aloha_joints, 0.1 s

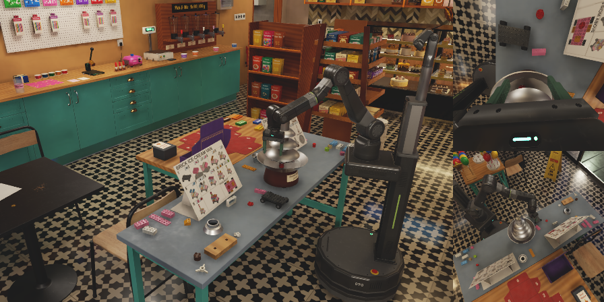R joints -39 48 65 0 67 134, 565 327 248, 0 0 -100, 100 -9 0, 80. Torso joints 531. Base. Camera 262 2199 1093, 26 -87 -41, -96 -29 0
[-0.682, 0.831, 1.137, 0.002, 1.175, 2.346, 0.72, 0.531, 0.000, 0.000, 0.000]

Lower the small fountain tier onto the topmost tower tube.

[-0.688, 0.882, 1.146, 0.002, 1.111, 2.352, 0.72, 0.531, 0.000, 0.000, 0.000]
